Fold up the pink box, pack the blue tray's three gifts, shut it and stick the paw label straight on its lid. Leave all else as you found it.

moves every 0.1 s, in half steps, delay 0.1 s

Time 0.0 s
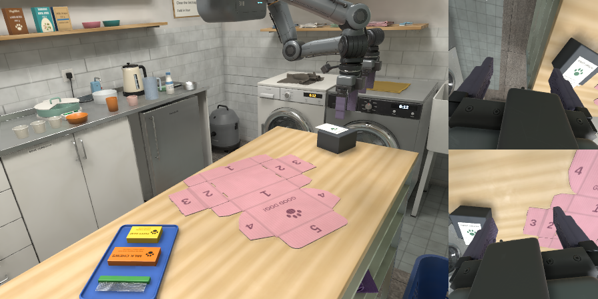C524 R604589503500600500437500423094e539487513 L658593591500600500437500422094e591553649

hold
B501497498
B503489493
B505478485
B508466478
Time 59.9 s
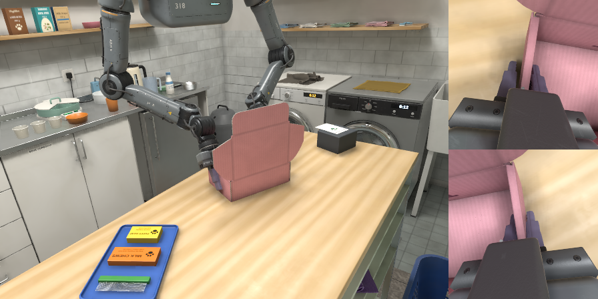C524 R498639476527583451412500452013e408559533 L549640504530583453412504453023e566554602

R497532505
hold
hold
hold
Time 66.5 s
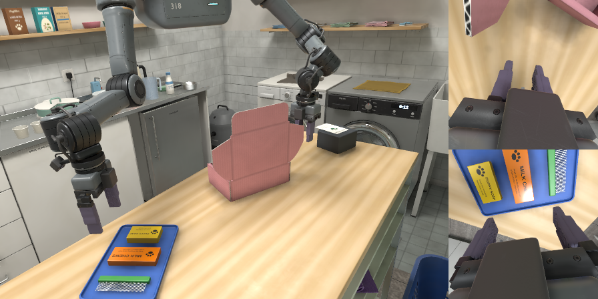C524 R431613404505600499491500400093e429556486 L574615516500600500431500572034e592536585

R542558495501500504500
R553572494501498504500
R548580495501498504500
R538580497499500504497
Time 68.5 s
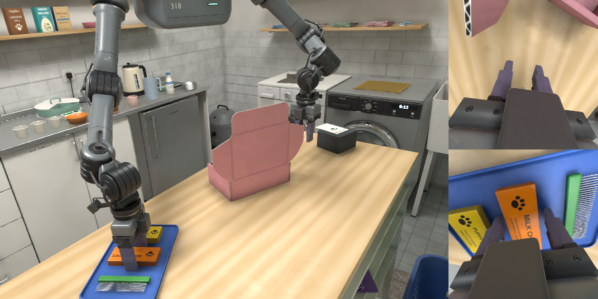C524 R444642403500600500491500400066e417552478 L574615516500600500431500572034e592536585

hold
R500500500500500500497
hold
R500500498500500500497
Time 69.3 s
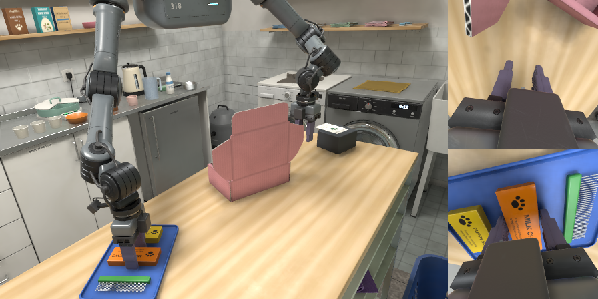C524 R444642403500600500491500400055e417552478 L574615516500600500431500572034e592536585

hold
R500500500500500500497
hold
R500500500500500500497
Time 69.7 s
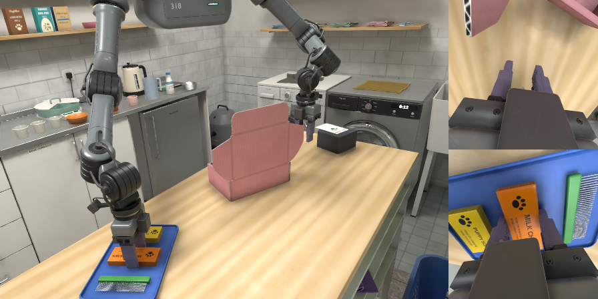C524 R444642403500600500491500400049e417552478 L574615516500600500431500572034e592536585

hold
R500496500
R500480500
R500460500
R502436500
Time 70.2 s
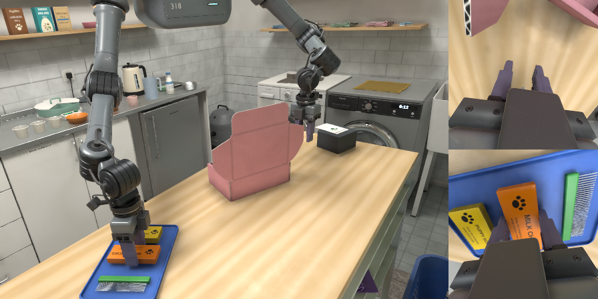C524 R444637403500600500491500400049e417552479 L574615516500600500431500572034e592536585

R500424500
R500450500
R500484500
hold
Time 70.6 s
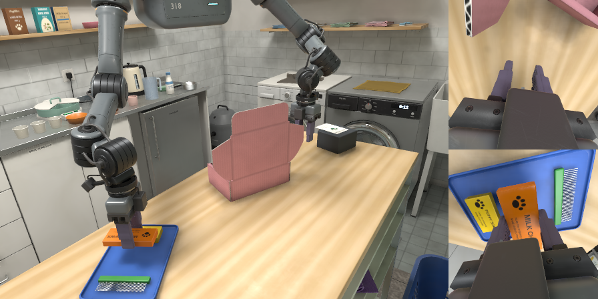C524 R444627403500600500491500400049e420554482 L574615516500600500431500572034e592536585

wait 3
R498498500
hold
R498500500
hold
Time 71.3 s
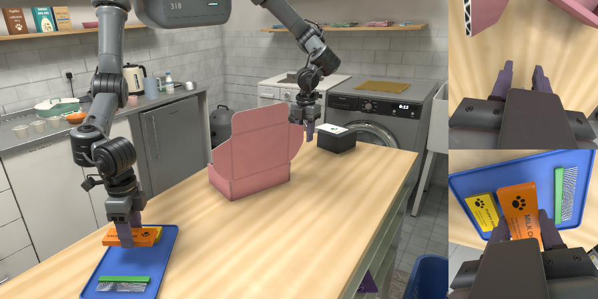C524 R444627403500600500491500400049e420554482 L574615516500600500431500572034e592536585

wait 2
R505474514500506500500
R511452531500514500500
R520462562500518500500
R527480588500520500500
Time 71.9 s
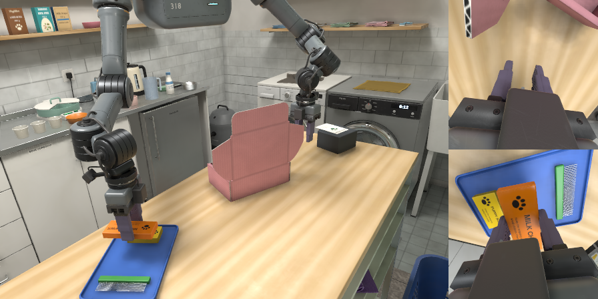C524 R446620407500600499485499401049e427557491 L574615516500600500431500572034e592536585

R529490605502522500500
R530494608502522500500
R533496606500522500500
R533496606500520500500
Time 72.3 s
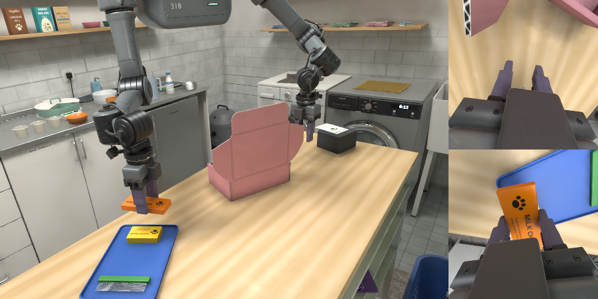C524 R452618430500600500469500405049e432561514 L574615516500600500431500572034e592536585

R531496606502520500500
R533496604502520500500
R538496601500522500500
R545498597500522498500
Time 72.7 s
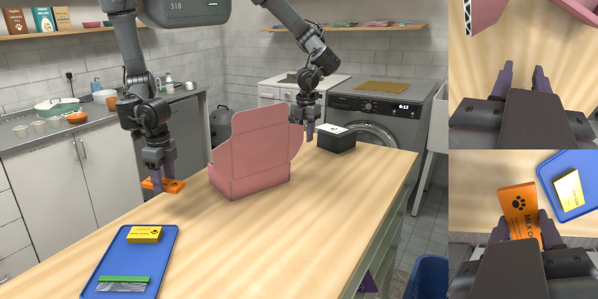C524 R460617453499600500454500411049e427560533 L574615516500600500431500572034e592536585

R563498582500520498500
R583500569500520500500
R594500557500520500500
R594500553502520500500
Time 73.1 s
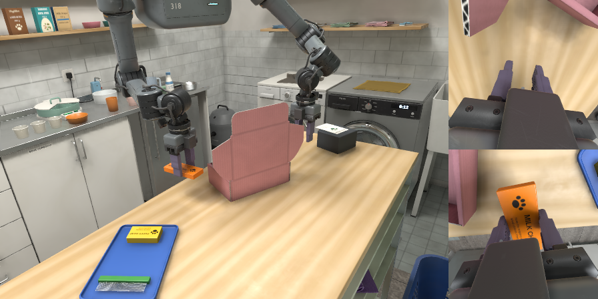C524 R475617471500600499441499419049e418559534 L574615516500600500431500572034e592536585

R599500550502522499500
R599500550500522498500
R597500549500520500500
R597500549500520500500
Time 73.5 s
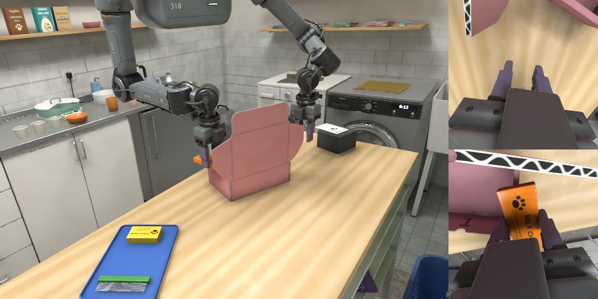C524 R496617482500600500428500430049e422561525 L574615516500600500431500572034e592536585

R599500550500520498500
R597500549500520498500
R597500549500520500500
R595502549500520500500
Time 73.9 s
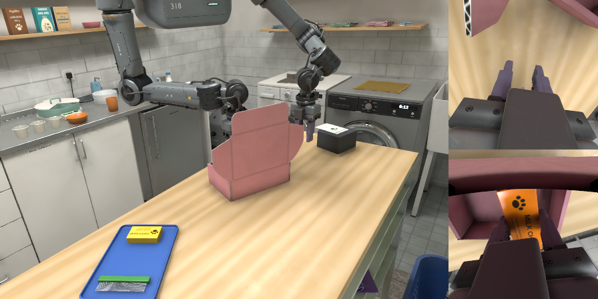C524 R518617493500600500418500442049e435561516 L573615516500600500431500572034e592536585

R577518541500516498500
R555540527500512498500
R530570513
R515590506
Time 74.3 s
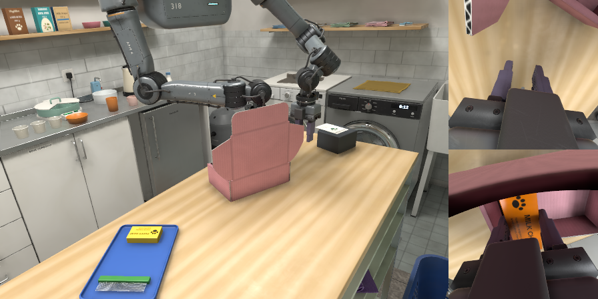C524 R533623501500600500412500452049e446559511 L573615516500600500431500572034e592536585

R502584500
R500564498e515494481
R500542498e512494484
R499526498
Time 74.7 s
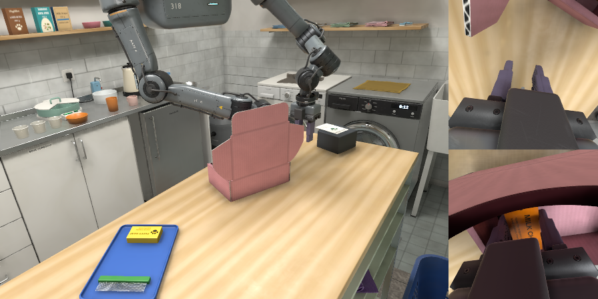C524 R534640501500600500412500452049e450557507 L574615516500600500431500572034e592536585

R498512501
hold
R500500500
hold
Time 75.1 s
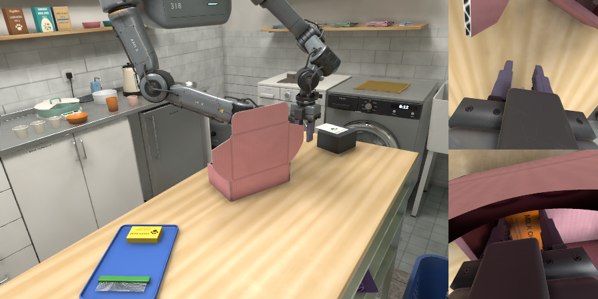C524 R534642501500600500412500452049e450557507 L574615516500600500431500572034e592536585

R500500500500500500508
hold
hold
hold
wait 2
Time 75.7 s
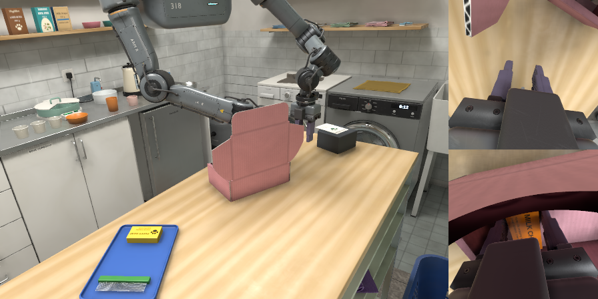C524 R534642501500600500412500452057e450557507 L574615516500600500431500572034e592536585

R500496500
R500476500
R500452502
R498422501
R496406501500500500497
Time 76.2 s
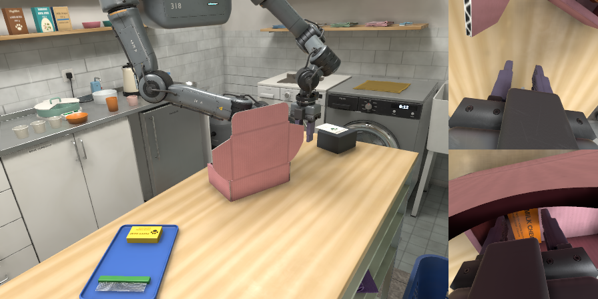C524 R534634501500600500412500452057e447558509 L574615516500600500431500572034e592536585

R485420494500498502500
R471444485500496502500
R443470470500490500500
R421488459500484500500
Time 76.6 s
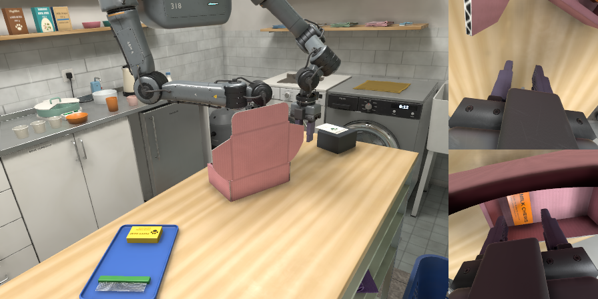C524 R530618499501600500414500449054e439560515 L574615516500600500431500572034e592536585

R406500453500482502500
R405502451500482502500
R405502449500482500500
R403502449500482500500
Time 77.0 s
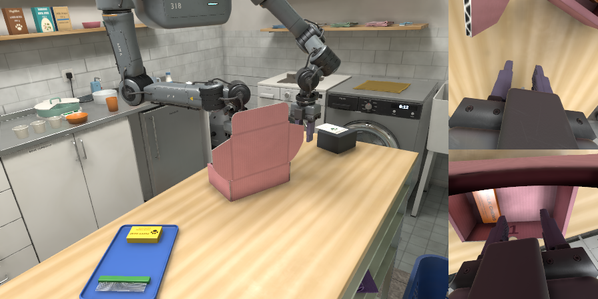C524 R509618489500600500421500438054e425561521 L574615516500600500431500572034e592536585

R403502451500482502500
R405502451500482502500
R405502449500482500500e486494544
R405502449500480500500
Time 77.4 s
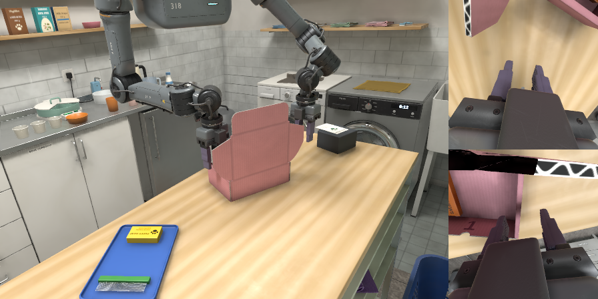C524 R488618478500600500431500428054e418560530 L574615516500600500431500572034e592536585

R406502447500480500500
R408502444500482502500
R417502431500482502500
R431502418500482500500
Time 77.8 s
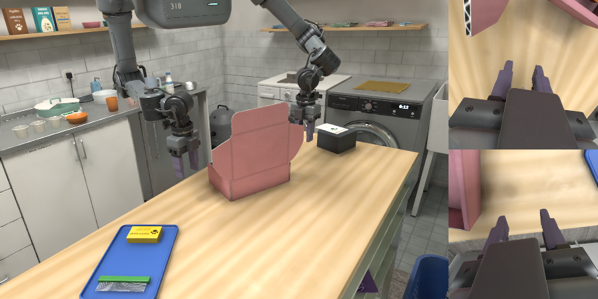C524 R465619464500600500444500417054e422559536 L573615516500600500431500572034e592536585

R448504406500482500500
R460504398500482502500
R465502395498482501500
R465504395498482500500
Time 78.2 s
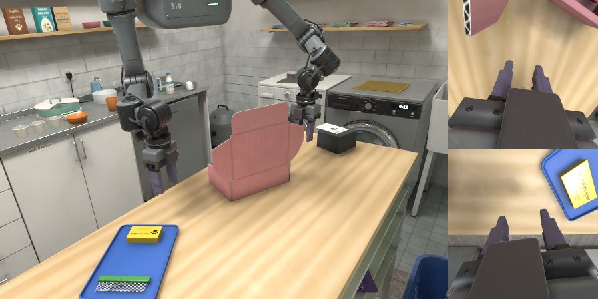C524 R455620442500600500456500410054e430561522 L574615516500600500431500572034e592536585

R464504397500480500500
R465504395500482502500
R463504395498482501500
R463504397498482500500
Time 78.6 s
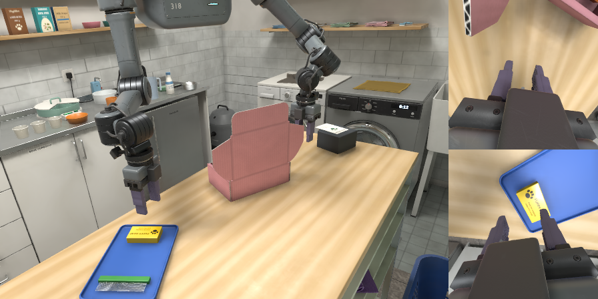C524 R448621422500600500467500405054e428560500 L574615516500600500431500572034e592536585

R464504399500482500500
R466504398500482500500
R464504397498482500500
R464504401498482500500
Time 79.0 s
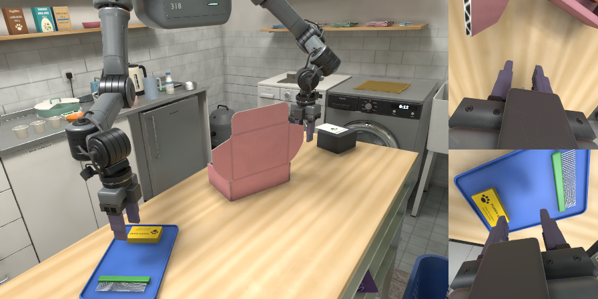C524 R440622399500600501481501402054e420552477 L574615516500600500431500572034e592536585

R470504419500484500500
R479502440500490500500
R491502469
R497502493498498500500
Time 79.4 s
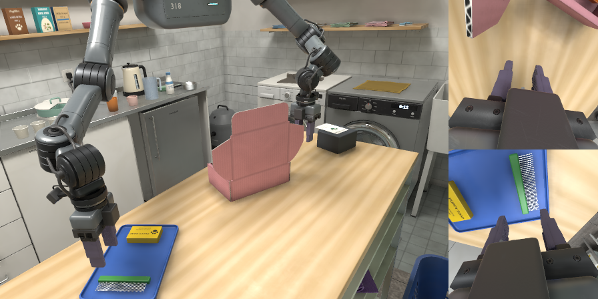C524 R434623383500600501491501400054e417542462 L574615516500600500431500572034e592536585

R500502502
hold
R502502499500500500497
R516516500
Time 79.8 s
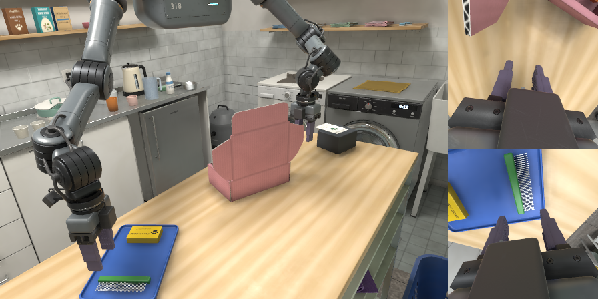C524 R434623383500600500492500400054e417542463 L574615516500600500431500572034e592536585

R531532499
R538550497
R534562496500498500500
R521558497500498500497
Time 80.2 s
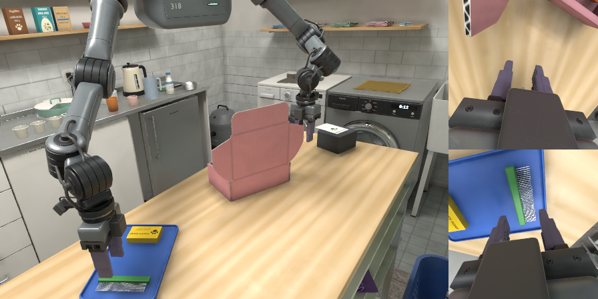C524 R441633382500600501492501400051e422538458 L574615516500600500431500572034e592536585

R509546498
R500532498
R498522500
hold
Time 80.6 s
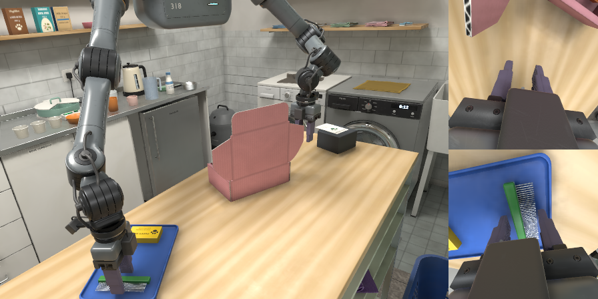C524 R442641382500600501493501400048e429531451 L574615516500600500431500572034e592536585

R502504500
R500502500500500502497
hold
hold
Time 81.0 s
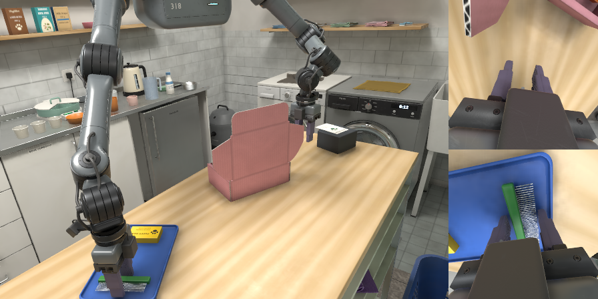C524 R442642382500600500493500400048e430531451 L574615516500600500431500572034e592536585

hold
R500500500500500500497
hold
R500500500500500500497
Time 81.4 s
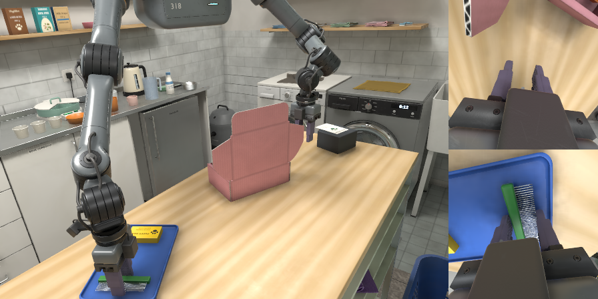C524 R442642382500600500493500400042e430531451 L574615516500600500431500572034e592536585

hold
R500500500500500500497
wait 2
R500496500
R500480500
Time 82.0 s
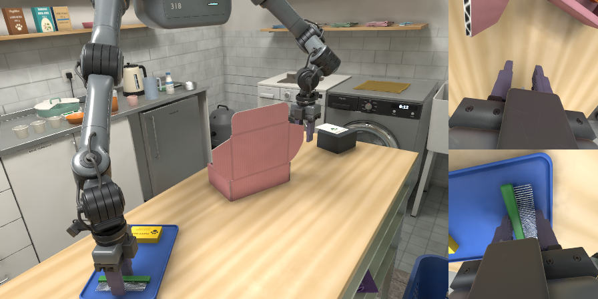C524 R442642382500600500493500400039e429531451 L574615516500600500431500572034e592536585

R500460500
R500436500500500498500
R500424500e461532534
R496448499500500500500e480520522
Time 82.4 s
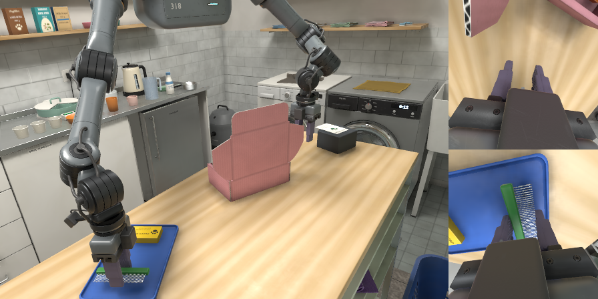C524 R442631382500600500493500400039e421538458 L574615516500600500431500572034e592536585

R498482500
hold
hold
R505476514500506500500
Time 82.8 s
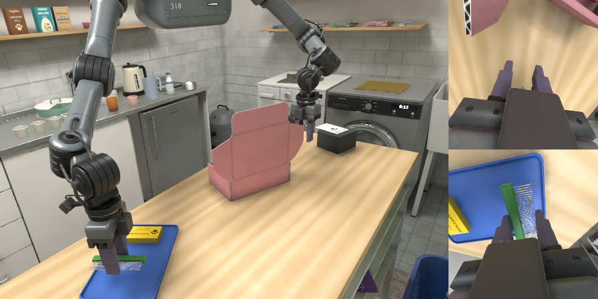C524 R442627382500600500493500400039e420538458 L574615516500600500431500572034e592536585

R509454531500514500500
R515462559500518500500
R523480586500520500500
R526492601502520500500
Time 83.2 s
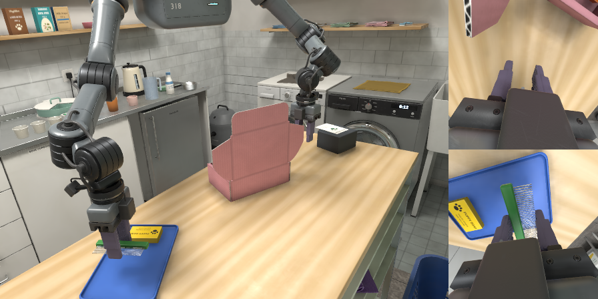C524 R444619391500600499483499402039e421549472 L573615516500600500431500572034e592536585

R525496604502520500500
R525498604500520500500
R524500606500520500500
R526500607502520500500
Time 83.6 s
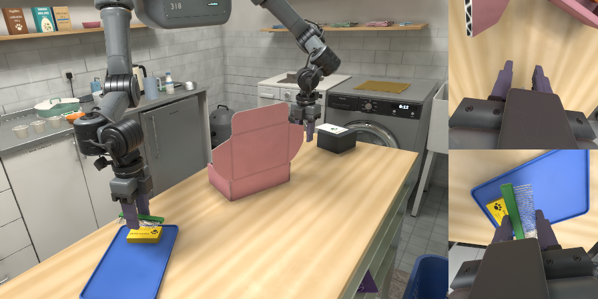C524 R450618414500600499468499405039e430559495 L574615516500600500431500572034e592536585

R527498605502520500500
R527498605502520500500
R525498604502520500500
R525498602500518500500
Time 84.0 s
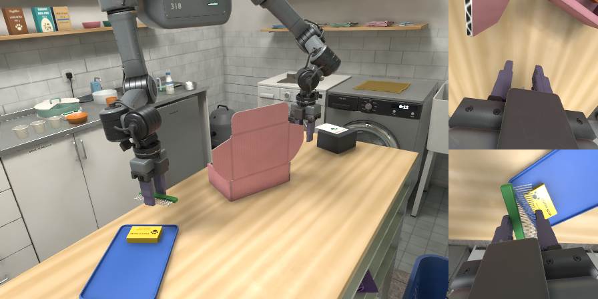C524 R456617437500600500454500411039e435561518 L574615516500600500431500572034e592536585

R528498601500518500500
R534498600500520498500
R544498594500520498500
R559498580502520500500
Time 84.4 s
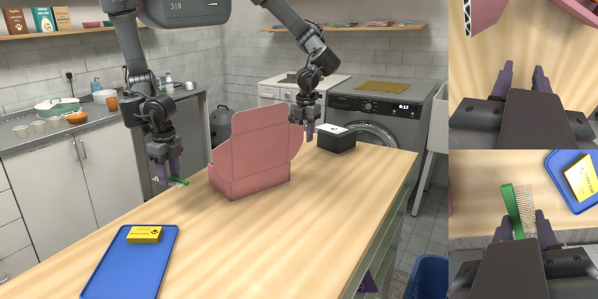C524 R463617459500600499441500419039e428559535 L574615516500600500431500572034e592536585

R577500565502520500500
R590500556500520500500
R593500550500520500500
R596500547500520498500
